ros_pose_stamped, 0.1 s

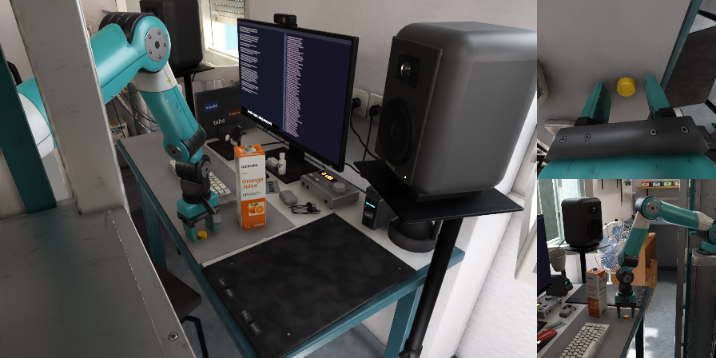R 470 -470 24, 0 0 -100, -23 97 0, 52. Camera -254 -234 594, 74 -46 -49, -52 -85 0
pose: {position: {x: 0.4696, y: -0.4703, z: 0.0242}, orientation: {x: 0.118, y: -0.993, z: -0.001, w: 0.001}}
gripper: {position: 0.0519}

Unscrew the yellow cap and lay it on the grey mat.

pose: {position: {x: 0.4698, y: -0.4690, z: 0.0600}, orientation: {x: 0.118, y: -0.993, z: -0.001, w: 0.001}}
gripper: {position: 0.0599}
